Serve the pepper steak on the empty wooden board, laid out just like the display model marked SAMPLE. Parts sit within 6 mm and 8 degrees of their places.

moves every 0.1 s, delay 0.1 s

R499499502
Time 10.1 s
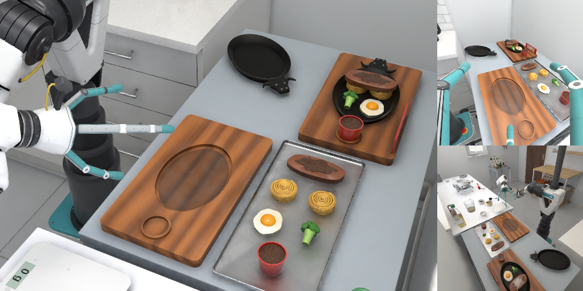C542 R462673452569548554538540417175t500404700i583548700m417548700e357704436

Rt500498499i502501499m498501499
Rt500490495i509505495m491505495
Rt500480490i517510489m483510489
Rt500477486i520512485m480512485
Rt500483489i515509488m485509488
hold
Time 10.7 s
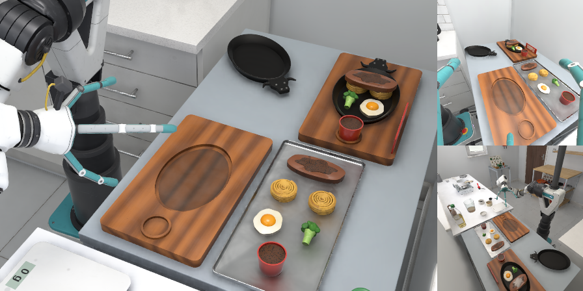C542 R462673452569548554538540417175t500383689i600558689m400557689e357704436

hold
hold
hold
B495500500
B481500500
B466500500
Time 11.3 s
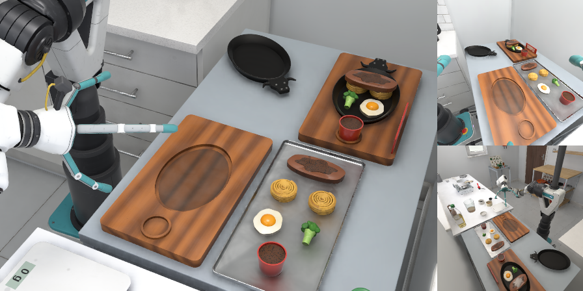C542 R462673452569548554537541417175t500375683i607562682m393562682e356704436

R496497503 B458500501
B460500501
B471500500
hold
hold
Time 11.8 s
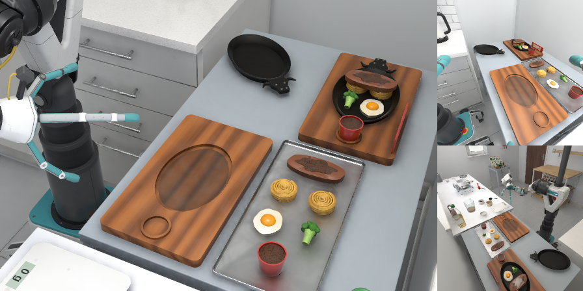C542 R444672459569547554538540417175t500375683i607562682m393562682e339704443

R503500500
hold
hold
hold
R505497507495496496500t500501500i499499500m501499500
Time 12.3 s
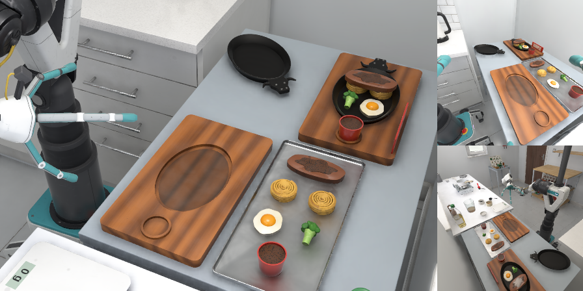C542 R445672459569548554538540417175t500375683i607562682m393562682e339703443

R511495514490490491500t500508503i494496503m506496503
R523491527481481482500t500504502i496497503m504497503
R532488539474473474500t500510505i487493507m513493507
R539486553470465466500t500502500i499499500m501499500
R541485563470460461500t500503501i497499503m503499503e546497476
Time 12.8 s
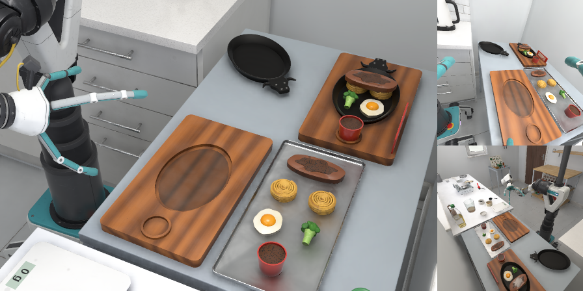C542 R450671465567546558556519420175t500382686i600558687m400558687e345703439

R540485569476460461500t500506503i496498502m504498502
R537486571484462465500t500522509i475486510m525486510
R533488568494467474500t500499500i499500500m501500500
R531490564503471484500t500505501i491495504m509495504
R530492559510476496500t500502505i503501504m497501504
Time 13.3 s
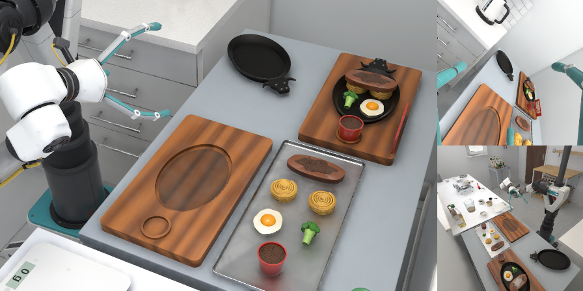C542 R465665493552537577585463461175t500398693i584549694m416549694e366701429

R531494556515479506500t500501503i503501501m497501501
R533496555516481518500t500491497i511506495m489506495
R535498556516483528500t500490493i509505493m491505493
R538501560513484538500
R540505565508485544500
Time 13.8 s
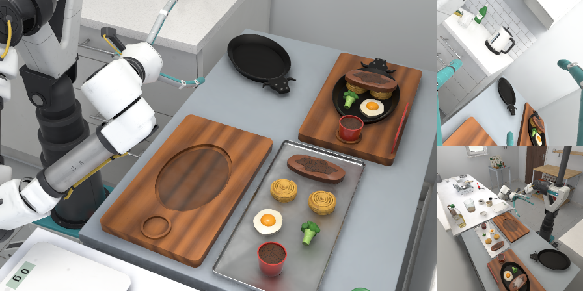C542 R475662514526524594594473481175t500391692i594554692m406554692e396703429

R541509572501486550500
R542514578493487553500
R541520583483491555500
R541526587474494554500
R539532589465500550500
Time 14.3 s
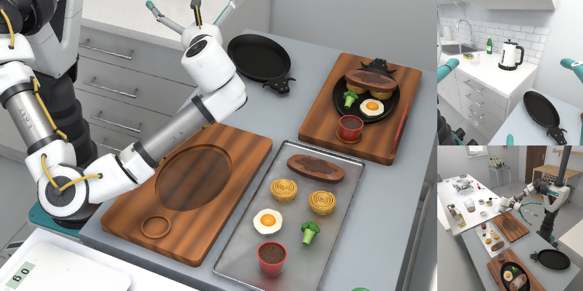C542 R489665541490524597593537501175t500387689i597556689m403556689e435697441

R539538590458505544500
R540544587451511535500
R542548583447515526500
R545551577446519514500
R546552571448521503500
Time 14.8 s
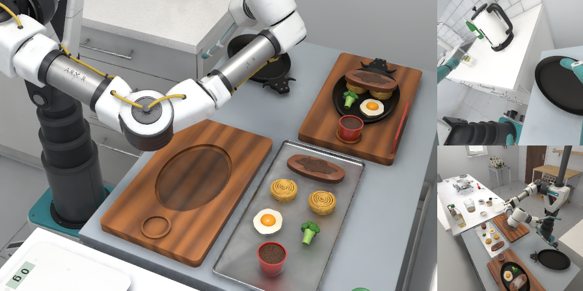C542 R505684578465559573549578460175t500387689i597556689m403556689e470672469

R544549562454520493500
R540544553462517486500
R532538541472512484500
R524531530481507486500
R515525518489504490500
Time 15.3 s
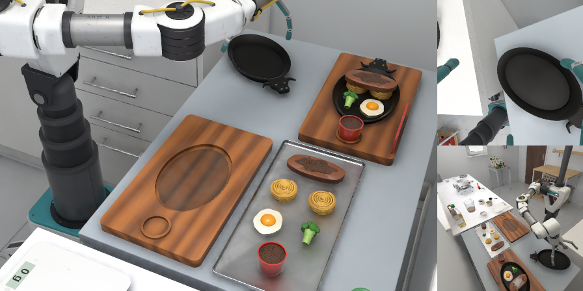C542 R523706600482593532534536413175t500387689i597556689m403556689e481649507

R508520510
R502515504
R500510501499500498500
hold
hold
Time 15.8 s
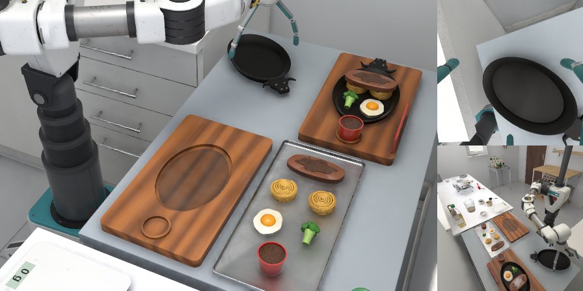C542 R528714604491597523534524409175t500387689i597556689m403556689e481648516

R498500500
hold
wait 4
R498498501
hold
hold
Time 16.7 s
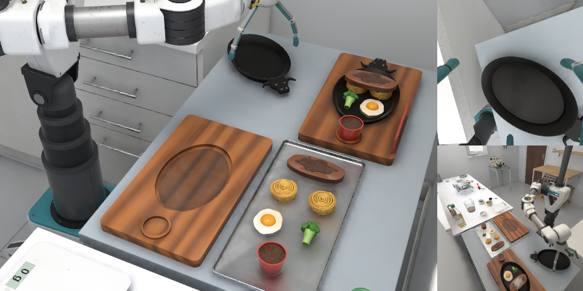C542 R528715604492597522534524409175t500387689i597556689m403556689e481649516

hold
hold
R497503499
R495508497
R493517496
R493522496
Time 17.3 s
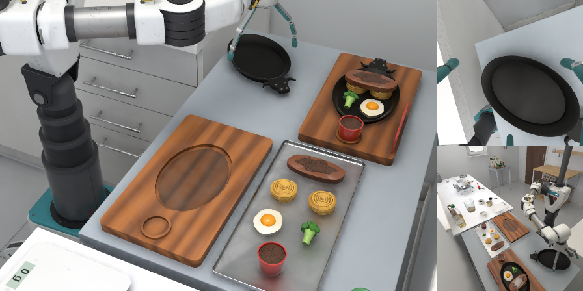C542 R527717603492597522534524409175t500387689i597556689m403556689e481649515

R495522498501500500500
R497518499
R498511500
hold
hold
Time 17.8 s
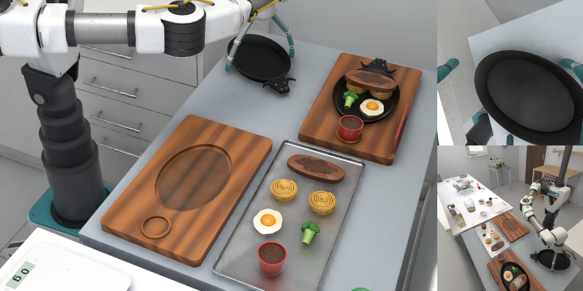C542 R526724603491597523534524409175t500387689i597556689m403556689e481654512

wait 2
R499500500t500505504i496498504m504498504
R499501500t500511507i491495507m509495507
Rt500512508i490494508m510494508
R499501500t500511507i489494507m511494507
Rt500510504i500501499m510494504
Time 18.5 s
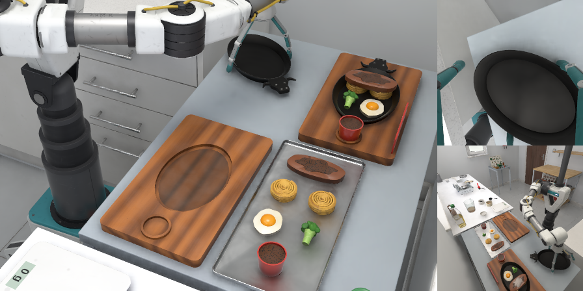C542 R526725603492597523534524409175t500398696i591552695m411551696e481654512

Rt500512502i501502498m512494503
Rt500512500
Rt500511500m496503499
Rt500511500
Rt500511500
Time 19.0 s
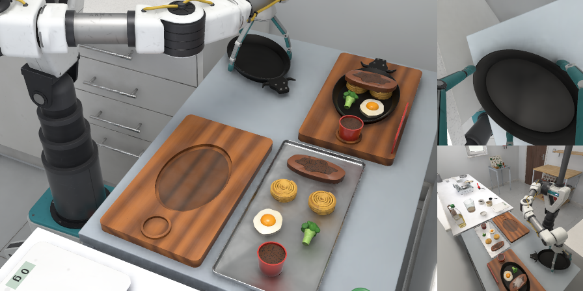C542 R525725602491597522534524409175t500417700i592553694m416548697e481654513

Rt500503500i493496503m505498502
Rt500516502i473485510m527485509
Rt500533500i452472512m550472510
Rt500544497i436464509m566464507
Ri436468507m565468505
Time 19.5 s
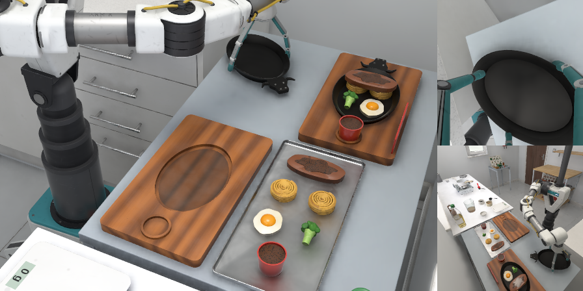C542 R526725602491597522534524409153t500444701i587545697m415543699e481654513

Rt500469500i479496501m517498500
Ri470501500m527504498
Ri466501499m531504497
Ri462497501m534501500
Ri459496503m538498502
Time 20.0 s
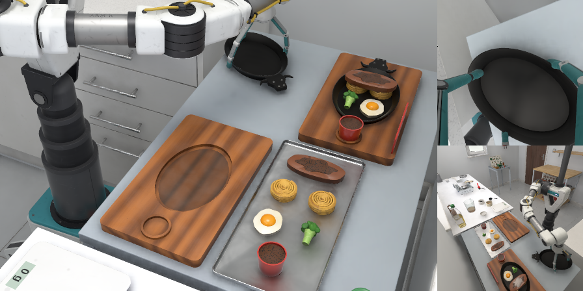C542 R525726603491597523534525409154t500430700i583536695m417536694e481655512

Ri457496504m542497504
Rt500488500i455496504m542492505
Ri455495504
hold
Rm543491505
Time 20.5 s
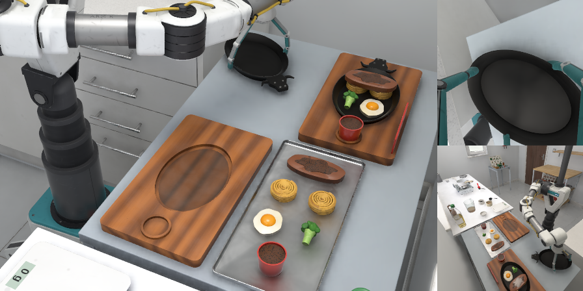C542 R526726603491597524534525409161t500419700i581537693m418539693e481655512

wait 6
R499495499498500500500
R499494499
R498491500497500499500
R498488500
R497482499496501498500
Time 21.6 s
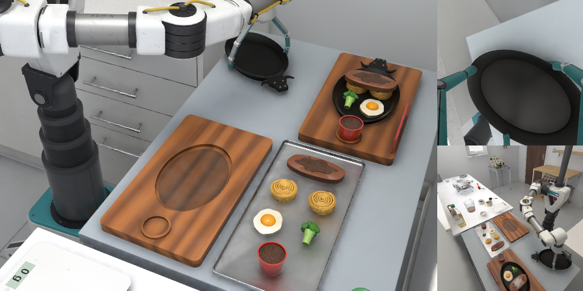C542 R526725603491597523534525409162t500418700i581538693m417538693e481655512

R498479496496503498500
R497474491495508498500
R497474485495513498500t500499499
R495477478496520499500t500498499
R494482471496525499500
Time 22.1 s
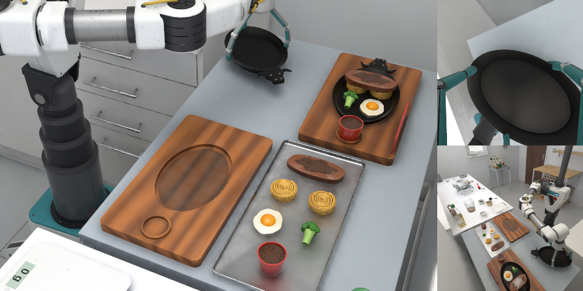C542 R525718600495598520526521406162t500417699i581538693m417538693e481649510

R493488464497531500500t500498500e497486460
R493492459498535500500e495487454
R492494456498538500500e492487451
R491495455498539500500e490487452
R491495454498540500500e489486456
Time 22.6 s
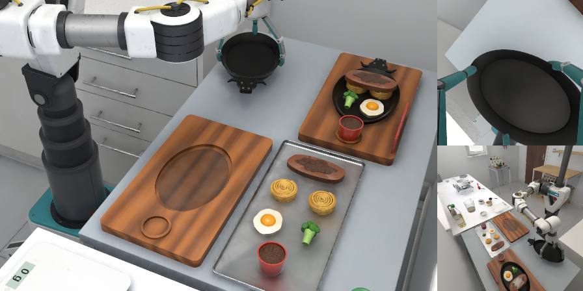C542 R524716585504598520482520404163t500417699i581538694m417538693e480645494

R490495454498540501500e488484460
R490496453498540501500e487485462
R490495453498540501500e486485464
R489495452498540501500e485486465
R488496452498540501500e484486466
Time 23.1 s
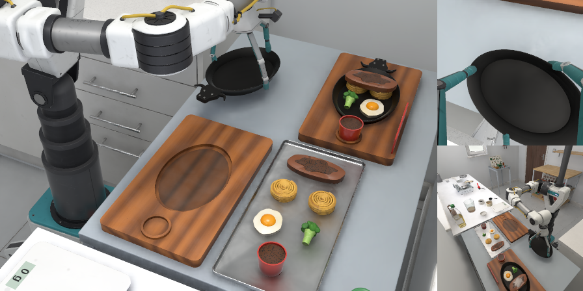C542 R522715566514598515434521428163t500417699i581538694m417538693e475639476

R488496452498540501500e483486467
R487496452498540502500e483487470
R487496452498540502500e483488472
R486496452498540502500e482488472
R485496453499539502500e481489472
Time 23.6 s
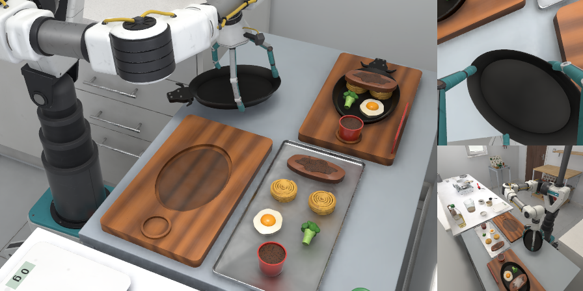C542 R518716545520598505406521474163t500417699i581538694m417538693e468634462

R484495452499539502500e481490474
R483495452499540502500e479491472
R483495453499540502500e479493473
R482495454499540502500e479494474
R481496454500540502500e478494475
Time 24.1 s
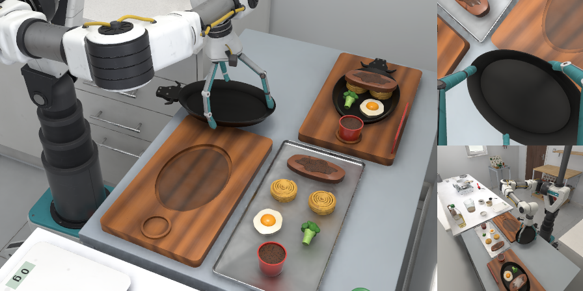C542 R512715524520598494406521528163t500417699i581538694m417538693e460630451

R481496455500540502500e477496474
R481495455500540501500e476496475
R480495456500540501500e475499474
R479496456500539501500e474501474
R479496457501539501500e474501476
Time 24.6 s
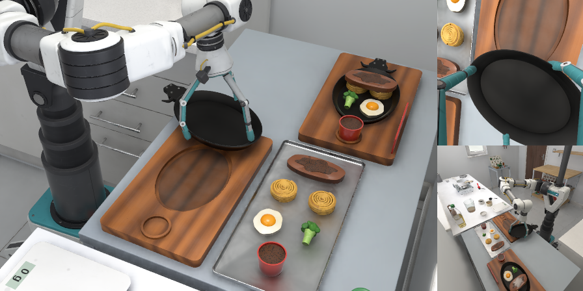C542 R505715507515598485431522569163t500417699i581538693m417538693e451628442

R479496458501539501500e472501475
R479495459501540501500e471500476
R479495460501540501500e470501476
R479495460501540501500e469503476
R479496461501539501500e469506477
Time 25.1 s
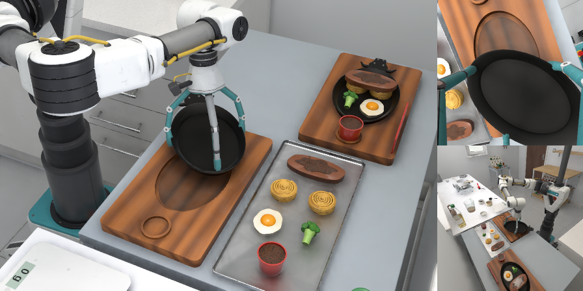C542 R495715487504598479484522596163t500417699i581538694m417538693e442628433

R480495464501538500500e468504478
R482494467501535500500e469503480
R483495473501530500500e473505483
R487496478502525500500e477506486
R491496484502518500500e481504489
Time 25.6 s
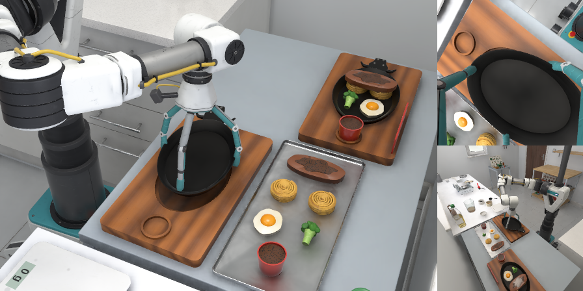C542 R488715473494598479528522593163t500417699i581538693m417538693e431629426

R494495490502512499500e486501493
R496494496502507499500e488500494
R498495499502503499500e492501496
R499495501503501499500e494503497
R499496502e494501497
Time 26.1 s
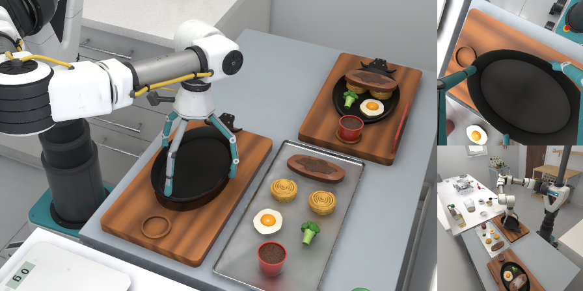C542 R485716468490598481544521587163t500417699i581538694m417538693e427630424

Re495502497
hold
hold
R499498502
R499503502500499500500
R498509502500499501500
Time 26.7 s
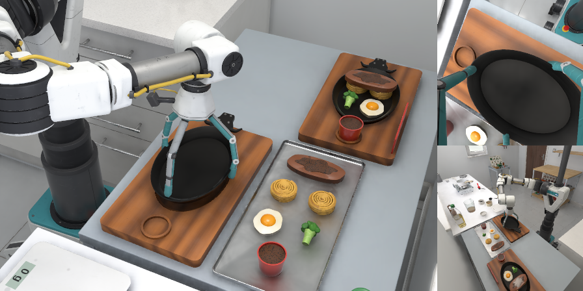C542 R485716468490598482544520587163t500417699i581538694m417538693e427629423

R499513502499499501500
R499512502
R499508503
Rt500501500
hold
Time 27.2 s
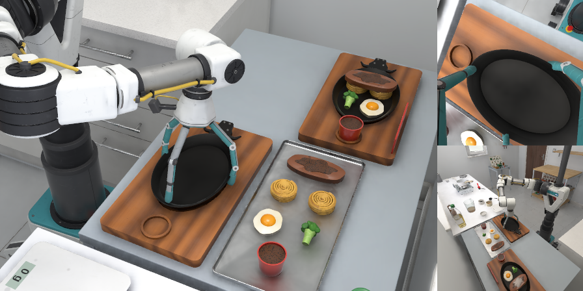C542 R485721468489597480543523587163t500416699i580537693m417537693e429631424

R499502501501500500500
hold
Rt500500501m544494505
hold
Rt500499500
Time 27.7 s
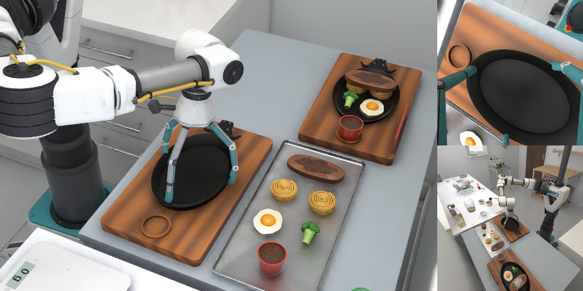C542 R485721469490598481543521588162t500418700i580537693m417537692e429632424

hold
hold
R499500501
R499499501
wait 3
R499502501499500501500i471489505m529489505
Rt500499500i489498503m511498503
Ri500501500m500501500
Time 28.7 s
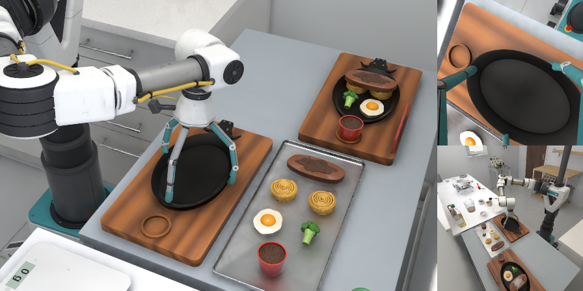C542 R485721469490598481543522588162t500418700i580537693m417536692e429632424

Rt500499500i501502500m499503500
R499502500t500498500i501503500m499503500
Rt500497500i500502501m500502501
R499502501499500501500t500494500i501505502m499505502
Rt500491500i503509504m503505506
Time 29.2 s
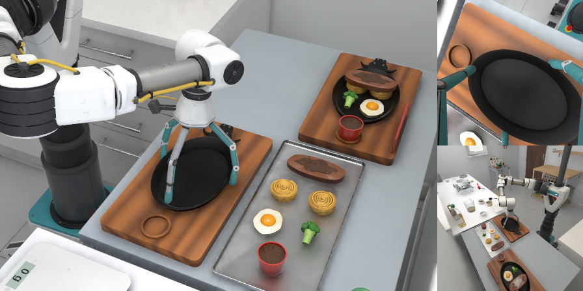C542 R485721469490598480543522587169t500415700i585538693m413537692e429632424

Rt500486497i503510505m496510506
R499504501t500483493i507514501m494513502
Rt500483490i509516495m490518495
Rt500484489i513519488m489520489
Rt500483490i511516488m492519489
